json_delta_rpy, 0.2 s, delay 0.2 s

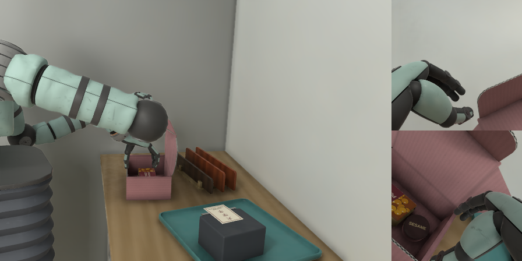R 423 -48 966, 9 12 -99, 96 -29 6, 68, tips 13 -1 105, 18 80 106, 4 79 105. L 533 154 1087, 48 -80 -37, -42 16 -89, 20, tips 12 -23 104, 18 -56 105, 3 -56 105. Base. Camera -22 -1098 1371, 50 83 -25, 86 -50 5

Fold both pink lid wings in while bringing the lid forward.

{"right": {"position": {"x": 2.4, "y": -30.3, "z": 26.2}, "rotation": {"roll": 6.8, "pitch": -2.8, "yaw": -3.9}, "grip": 0.61, "thumb": {"thumb_x": -0.1, "thumb_y": 12.0, "thumb_z": 0.0}, "index": {"index_x": 0.0, "index_y": -11.2, "index_z": 0.0}, "middle": {"middle_x": 0.0, "middle_y": -11.1, "middle_z": 0.0}}, "left": {"position": {"x": 13.4, "y": 8.0, "z": -3.0}, "rotation": {"roll": 1.1, "pitch": 11.0, "yaw": 1.4}, "grip": 0.13, "thumb": {"thumb_x": 1.1, "thumb_y": -7.9, "thumb_z": -1.0}, "index": {"index_x": 0.0, "index_y": 6.1, "index_z": -1.0}, "middle": {"middle_x": 0.0, "middle_y": 3.0, "middle_z": -1.0}}}
